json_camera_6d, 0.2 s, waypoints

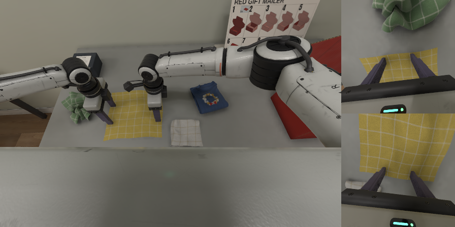R -59 -13 632, 0 47 88, -6 -88 47, 80. L -271 -1 626, 0 47 88, -6 -88 47, 80. Base. Head 0 62. Camera 565, 0 -47 -88
{"right": {"position": [-0.059, -0.013, 0.632], "rotation": [-0.998, 0.052, -0.031, -0.060, -0.881, 0.469], "gripper": 0.080}, "left": {"position": [-0.271, -0.001, 0.626], "rotation": [-0.998, 0.052, -0.030, -0.060, -0.881, 0.469], "gripper": 0.080}, "base": [0.000, 0.000, 0.000], "head": [0.002, 1.082]}

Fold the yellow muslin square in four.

{"right": {"position": [-0.059, -0.012, 0.634], "rotation": [-0.998, 0.052, -0.031, -0.060, -0.880, 0.471], "gripper": 0.070}, "left": {"position": [-0.271, 0.000, 0.628], "rotation": [-0.998, 0.051, -0.030, -0.060, -0.880, 0.471], "gripper": 0.070}, "base": [0.000, 0.000, 0.000], "head": [0.001, 1.081]}
